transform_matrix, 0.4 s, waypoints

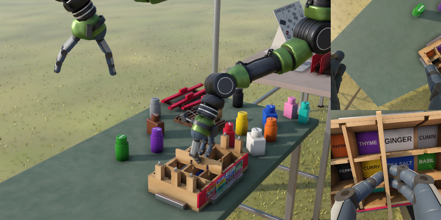R 426 -2 865, 8 -14 -99, -45 -89 9, 0, tips 0 -9 145, 12 8 147, -12 8 146. L 736 89 1164, 17 -2 -99, -92 -36 -15, 126, tips 0 75 145, 12 -74 147, -12 -74 147. Base. Camera 310 1200 1529, 17 -91 -39, -98 -18 -1
right matrix: 0.891 -0.448 0.078 0.426 -0.435 -0.889 -0.142 -0.002 0.133 0.093 -0.987 0.865; gripper: 0.000; thumb: 0.000 -0.009 0.145; index: 0.012 0.008 0.147; middle: -0.012 0.008 0.146
left matrix: 0.348 -0.922 0.168 0.736 -0.934 -0.357 -0.025 0.089 0.083 -0.149 -0.985 1.164; gripper: 0.126; thumb: 0.000 0.075 0.145; index: 0.012 -0.074 0.147; middle: -0.012 -0.074 0.147
base: 0.000 0.000 0.000

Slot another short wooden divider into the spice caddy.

right matrix: 0.890 -0.448 0.085 0.426 -0.434 -0.889 -0.145 -0.002 0.141 0.092 -0.986 0.857; thumb: 0.000 0.009 0.136; index: 0.012 -0.009 0.138; middle: -0.012 -0.009 0.137
left matrix: 0.348 -0.922 0.168 0.736 -0.934 -0.357 -0.024 0.088 0.082 -0.149 -0.985 1.164
